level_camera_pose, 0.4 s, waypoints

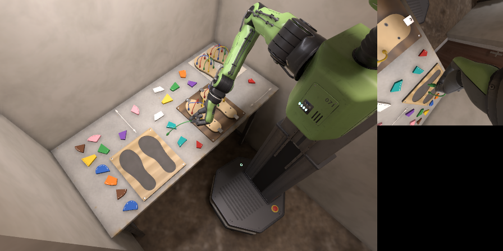R 27 928 554, -85 53 -1, 33 50 -80, 0, tips 14 40 125, 16 54 126, 6 44 67, -10 41 60. Base. Camera 1105, 1 87 49, 100 -1 0
R507732388415553499533550420000t500500500i500500500m500500500r500500500 B500500500

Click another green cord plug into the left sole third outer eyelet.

R501732391413545522520571432000t501508497i501492498m500500499
